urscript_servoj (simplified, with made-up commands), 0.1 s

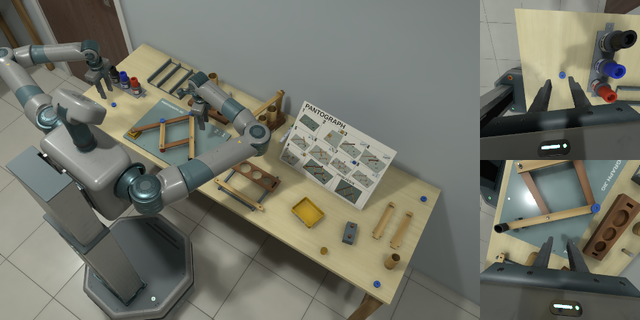R joints 88 22 -85 107 -92 94 152, 550 -39 117, 1 1 -100, 93 38 1, 36. L joints 92 85 -93 128 89 -89 -31, 414 458 100, 0 0 -100, 96 27 0, 44. Torso joints 629. Base. Camera -244 -871 1534, 44 34 -83, 62 -78 0
right: servoj([1.5272, 0.3924, -1.4776, 1.8689, -1.6012, 1.6469, 2.6553])
right: rq_move(183)
left: servoj([1.6136, 1.4778, -1.6282, 2.2327, 1.5618, -1.5541, -0.5439])
left: rq_move(167)
set_torso([0.629])
set_base([0.000, 0.000, 0.0000])

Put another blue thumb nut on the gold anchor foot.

right: servoj([1.5379, 0.5889, -1.4388, 2.0473, -1.5463, 1.6852, 2.5789])
left: servoj([1.6504, 1.4494, -1.7962, 2.2098, 1.4858, -1.4429, 0.0815])
